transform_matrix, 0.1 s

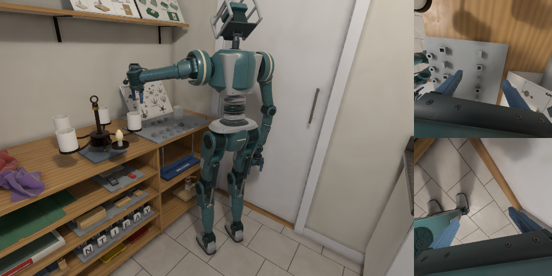R 83 -329 482, 0 0 -100, 0 -100 0, 110. L 480 445 1018, -1 -1 -100, 96 29 -1, 88. Base. Camera -1048 751 1421, 80 -45 -41, -47 -88 5
right matrix: 1.000 0.004 0.003 0.083 0.004 -1.000 -0.003 -0.329 0.003 0.003 -1.000 0.482; gripper: 0.110
left matrix: -0.291 0.957 -0.005 0.480 0.957 0.291 -0.010 0.445 -0.009 -0.008 -1.000 1.018; gripper: 0.088
base: 0.000 0.000 0.000

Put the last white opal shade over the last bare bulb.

right matrix: 1.000 0.004 0.004 0.083 0.004 -1.000 -0.003 -0.329 0.004 0.003 -1.000 0.482
left matrix: -0.172 0.985 -0.006 0.500 0.985 0.172 -0.010 0.386 -0.009 -0.008 -1.000 1.007
